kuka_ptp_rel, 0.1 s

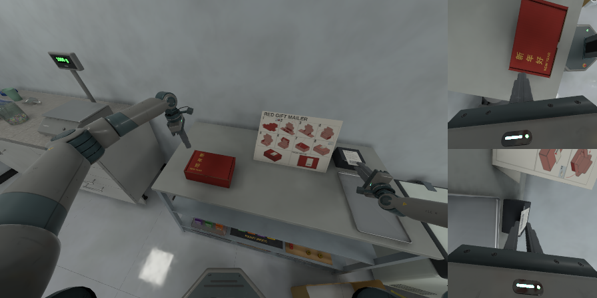R joints 57 76 -109 79 -60 -39 72, 634 -722 87, 94 -23 -27, 26 -7 96, 18. L joints 74 31 -74 71 85 -88 -45, 717 192 162, -5 -20 -98, -99 -11 7, 0. Torso joints 793. Base. Head 0 45. Camera 137 -2 720, 70 0 -71, 0 -100 0

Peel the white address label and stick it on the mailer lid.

R: PTP_REL {A1 -0.08, A2 -0.38, A3 0.16, A4 -0.60, A5 -0.02, A6 0.04, A7 0.06}
